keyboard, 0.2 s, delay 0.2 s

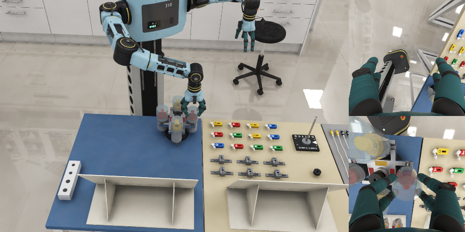R 108 1075 1185, 1 100 0, 100 -1 2, 39, tips 19 -27 130, 19 28 131, -19 27 131, -19 -26 130. L 381 920 1552, 0 100 0, 21 0 -98, 112, tips 19 66 131, 19 -66 131, -19 -66 131, -19 66 131. Base. Camera 1226, 1 68 73, 100 -2 0

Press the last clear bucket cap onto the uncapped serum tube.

R> r2 s1 x15 middle -1 0 0
